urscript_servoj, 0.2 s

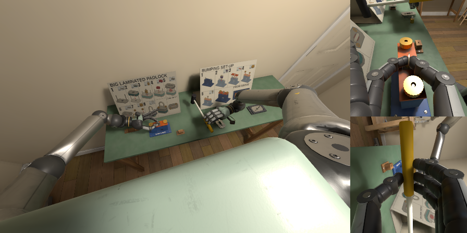R joints 59 55 -110 58 -49 90 -4, 402 -312 967, -16 98 -12, 5 13 99, 12, tips 0 -16 145, 23 15 146, 0 14 146, -23 13 146. L joints 40 30 -59 69 -60 33 98, 484 -6 953, -17 -94 -30, -98 19 -3, 0, tips 0 8 144, 23 -87 141, 0 -6 146, -23 -86 142. Torso joints 888. Base. Head -16 58. Camera 121 -21 1600, 50 -15 -85, -28 -96 0
servoj([1.0282, 0.9653, -1.9250, 1.0178, -0.8573, 1.5626, -0.0640]) # right
rq_move(231) # right
set_thumb([0.000, -0.016, 0.145]) # right
set_index([0.023, 0.015, 0.146]) # right
set_middle([0.000, 0.014, 0.146]) # right
set_ring([-0.023, 0.013, 0.146]) # right
servoj([0.6909, 0.5224, -1.0290, 1.2032, -1.0510, 0.5788, 1.7032]) # left
rq_move(255) # left
set_thumb([0.000, 0.008, 0.144]) # left
set_index([0.023, -0.087, 0.141]) # left
set_middle([0.000, -0.006, 0.146]) # left
set_ring([-0.023, -0.086, 0.142]) # left
set_torso([0.888])
set_base([0.000, 0.000, 0.0000])
set_head([-0.2856, 1.0209])

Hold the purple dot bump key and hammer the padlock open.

servoj([1.0341, 0.8105, -1.9914, 0.7610, -0.7850, 1.6911, 0.0509]) # right
rq_move(254) # right
set_thumb([0.000, 0.006, 0.134]) # right
set_index([0.023, 0.004, 0.142]) # right
set_middle([0.000, -0.001, 0.139]) # right
set_ring([-0.023, 0.002, 0.143]) # right
servoj([0.6926, 0.5224, -1.0301, 1.2014, -1.0519, 0.5800, 1.7020]) # left
set_thumb([0.000, -0.012, 0.133]) # left
set_index([0.023, -0.089, 0.139]) # left
set_middle([0.000, 0.024, 0.126]) # left
set_head([-0.2836, 1.0194])
